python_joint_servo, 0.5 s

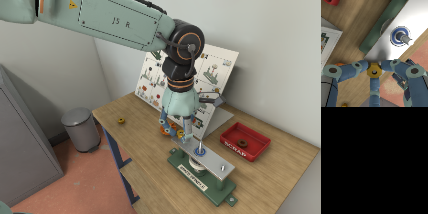R joints 17 11 95 4 63 156, 441 -129 114, -1 1 -100, -99 -11 1, 25, tips 0 -21 146, 18 11 146, -17 10 146. Torso joints 173. Base. Camera 183 -404 486, 47 65 -59, 77 -63 -9
arm.servo_j([0.293, 0.200, 1.666, 0.065, 1.105, 2.718])
arm.gripper.move(0.025)
arm.move_thumb(0.000, -0.021, 0.146)
arm.move_index(0.018, 0.011, 0.146)
arm.move_middle(-0.017, 0.010, 0.146)
torso.move(0.173)
base.move(0.000, 0.000, 0.000)

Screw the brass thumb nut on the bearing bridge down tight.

arm.servo_j([0.290, 0.199, 1.666, 0.062, 1.106, 1.563])
arm.gripper.move(0.035)
arm.move_thumb(0.000, -0.025, 0.146)
arm.move_index(0.022, 0.013, 0.146)
arm.move_middle(-0.022, 0.012, 0.146)
